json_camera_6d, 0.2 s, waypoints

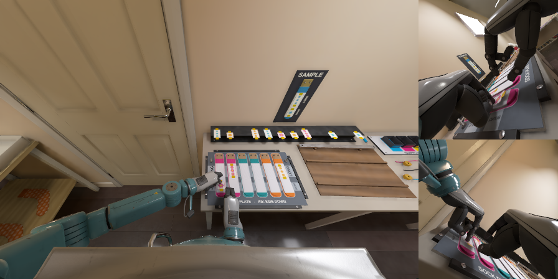R 71 220 570, 0 -17 98, 12 -98 -17, 8, tips 15 31 125, 15 63 126, 6 44 74. L 46 191 633, 52 29 80, -70 69 20, 0, tips 21 -44 80, 17 -47 124, 6 -44 75. Base. Head 0 50. Camera 627, 0 -64 -77
{"right": {"position": [0.071, 0.220, 0.570], "rotation": [-0.993, -0.117, -0.019, 0.118, -0.978, -0.172], "gripper": 0.008, "thumb": [0.015, 0.031, 0.125], "index": [0.015, 0.063, 0.126], "middle": [0.006, 0.044, 0.074]}, "left": {"position": [0.046, 0.191, 0.633], "rotation": [0.497, 0.664, -0.560, -0.698, 0.689, 0.198], "gripper": 0.000, "thumb": [0.021, -0.044, 0.080], "index": [0.017, -0.047, 0.124], "middle": [0.006, -0.044, 0.075]}, "base": [0.000, 0.000, 0.000], "head": [0.001, 0.872]}

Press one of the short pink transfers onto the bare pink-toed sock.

{"right": {"position": [0.151, 0.180, 0.580], "rotation": [-0.992, -0.127, -0.012, 0.127, -0.977, -0.174], "gripper": 0.009, "thumb": [0.015, 0.030, 0.125], "index": [0.015, 0.063, 0.126], "middle": [0.006, 0.044, 0.073]}, "left": {"position": [0.047, 0.188, 0.635], "rotation": [0.501, 0.665, -0.554, -0.703, 0.686, 0.189], "gripper": 0.000, "thumb": [0.021, -0.044, 0.080], "index": [0.018, -0.039, 0.121], "middle": [0.006, -0.044, 0.074]}, "base": [0.000, -0.001, 0.000], "head": [-0.015, 0.856]}
